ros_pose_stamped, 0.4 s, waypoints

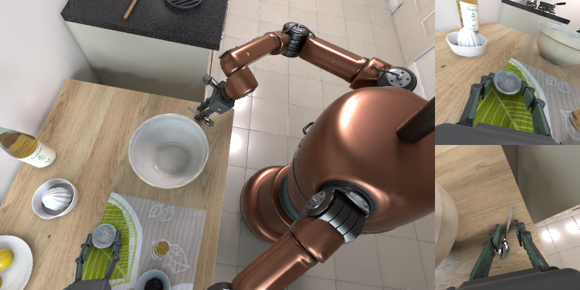R 628 122 30, 43 20 -88, 41 -91 0, 33. L 572 674 25, 59 -65 -47, -74 -67 0, 69. Camera 372 490 782, 14 -36 -92, -79 -60 11
right_pose: {position: {x: 0.6280, y: 0.1219, z: 0.0303}, orientation: {x: -0.948, y: -0.206, z: -0.237, w: 0.052}}
right_gripper: {position: 0.0330}
left_pose: {position: {x: 0.5717, y: 0.6740, z: 0.0249}, orientation: {x: 0.784, y: -0.348, z: 0.470, w: 0.207}}
left_gripper: {position: 0.0693}

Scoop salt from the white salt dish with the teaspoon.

right_pose: {position: {x: 0.6356, y: 0.1251, z: 0.0443}, orientation: {x: -0.969, y: -0.213, z: -0.122, w: 0.025}}
left_pose: {position: {x: 0.5716, y: 0.6742, z: 0.0252}, orientation: {x: 0.785, y: -0.348, z: 0.469, w: 0.206}}
left_gripper: {position: 0.0627}
